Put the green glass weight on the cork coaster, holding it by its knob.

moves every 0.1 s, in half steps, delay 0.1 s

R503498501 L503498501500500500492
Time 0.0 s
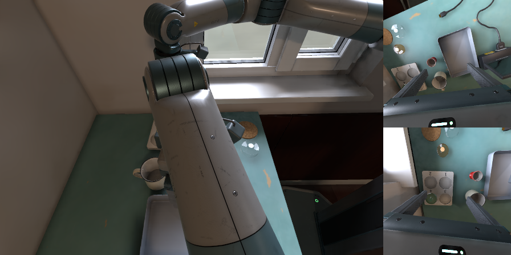C551 R486613359500600500481500402128e557551407 L496607298500600500481500402128e530556222

R498490501500500504500 L501500506501504502500
R492478503501500509500 L497500514503508505490
R480452505502500515500 L491504531506514510500
R465424508503500517500 L485506547507518515489
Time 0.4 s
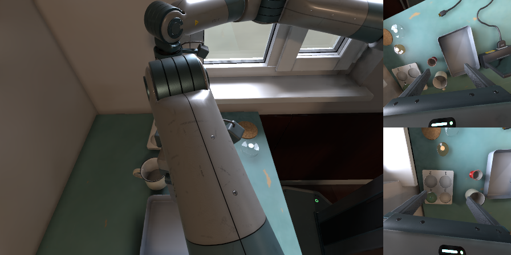C551 R485611359498600500481500402128e557551407 L496608299499600501479501402110e530556222

R452398511505500520500 L478512570508522516500
R444378512505500523500 L471516589509524518487
R438368515506500525500 L464522609511526517500
R436362514504500526500 L459526627512526519487
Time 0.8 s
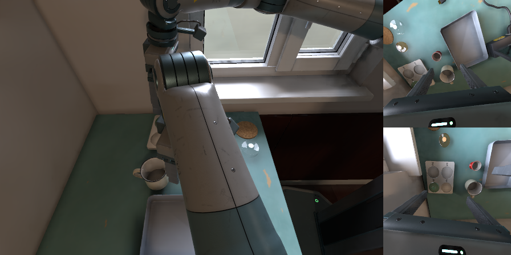C551 R477596360487599503481500402128e557543405 L491610310491599506467502406086e529558227

R436362514504500526500 L456528638511526521500e486518598
R439366512506500525500 L453528645512528523487
R445380513505500523500 L453530645512528523500
R454396510505500520500 L454532646514528522490
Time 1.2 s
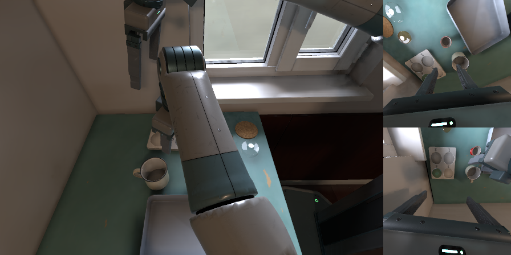C551 R467575362474597505481500402128e557532399 L484614332482598513453504412060e526561242

R466418509503500517500 L453536645513528520500
R475440506 L453540645513528520500
R486464504 L454546642511528521500e514532614
R496480500 L457552640511526521500
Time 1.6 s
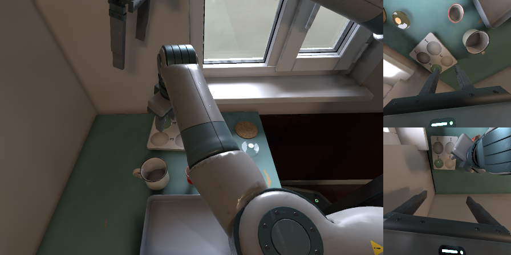C551 R461563364467594506481500402128e558525393 L476620354476594523440504420050e526565259

L459560631510524520500
L461566623510520520500
L467570606510516515500
L475570584507512512500
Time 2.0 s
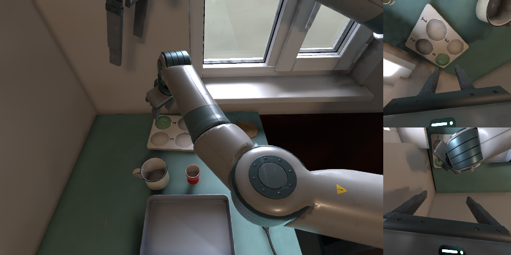C551 R460561364466594506481500402128e558524391 L469630375470591530430501429050e530571277

L482560558505508508500
R503498498 L489546535
L494530518
hold
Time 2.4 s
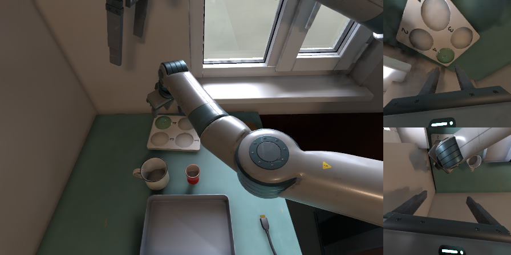C551 R460561364466594506481500402128e558524391 L466640385469589534427500432050e534577289

hold
hold
hold
hold
hold
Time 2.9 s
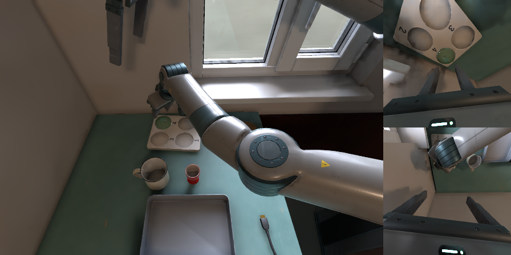C551 R460561364466594506481500402128e558524391 L466641385468588534427500432050e535578291

hold
R505496497 L507496496
R507496496
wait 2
L502496496
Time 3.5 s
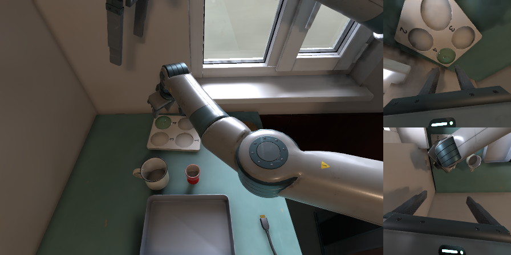C551 R460561364466594506481500402128e558524391 L466641385468588534427500432050e535578290

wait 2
L502508496
L502520496
L502536499
L502544499
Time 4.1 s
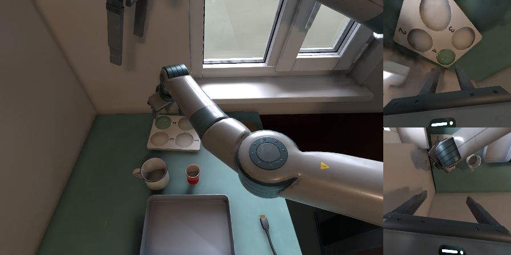C551 R460561364466594506481500402128e558524392 L466642385468588534427500432050e535579290

L502546499
L502538499
L503530498
L503520498
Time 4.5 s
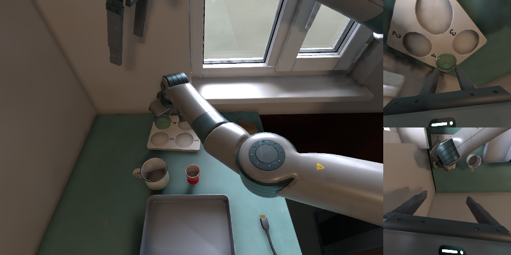C551 R460561364466594506481500402128e558524392 L466650385468588534427500432050e537583292

hold
hold
hold
L502498496500500500460
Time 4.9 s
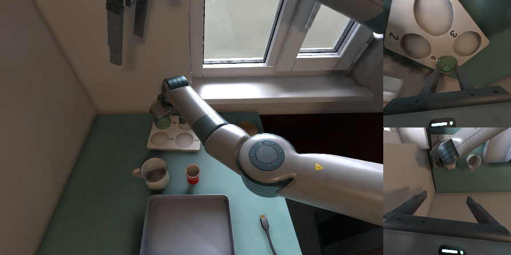C551 R460561364466594506481500402128e558524392 L466652385468588534427500432050e537584293

L502498496500500500460
L503498498500500500462
hold
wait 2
L503488498e501488509
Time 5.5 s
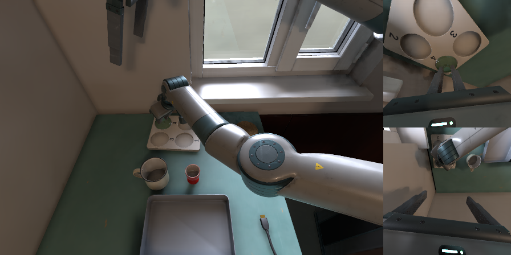C551 R460561364466594506481500402128e558524392 L466652385468588534427500432024e537584293

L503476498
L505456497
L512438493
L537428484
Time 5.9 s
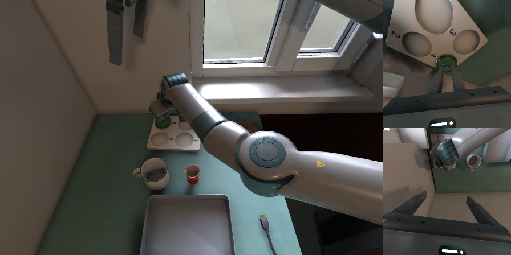C551 R460561364466594506481500402128e558524392 L466649385468588534427500432024e537582292

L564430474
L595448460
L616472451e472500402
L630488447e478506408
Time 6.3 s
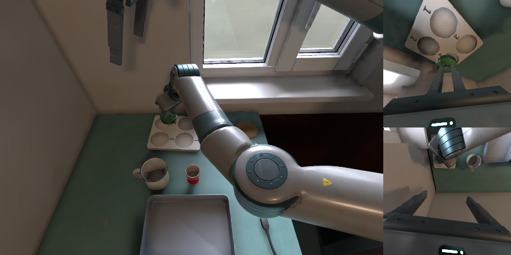C551 R460561364466594506481500402128e558524392 L473640383467588534427499432024e532578282

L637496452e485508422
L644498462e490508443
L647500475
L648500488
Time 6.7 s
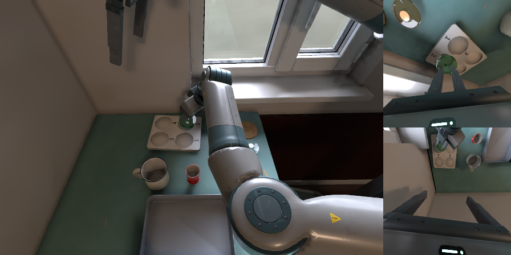C551 R460561363466594506481500402128e558524392 L496639375467588534427499432024e529579268

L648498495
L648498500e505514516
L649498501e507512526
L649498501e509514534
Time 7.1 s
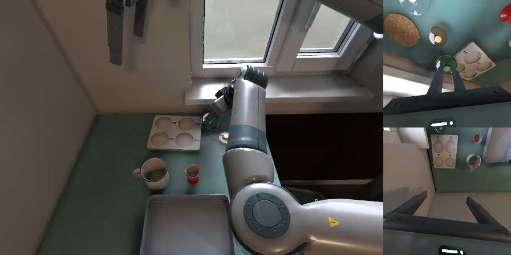C551 R460561364466594506481500402128e558524391 L516639374467588534427499432024e529581267

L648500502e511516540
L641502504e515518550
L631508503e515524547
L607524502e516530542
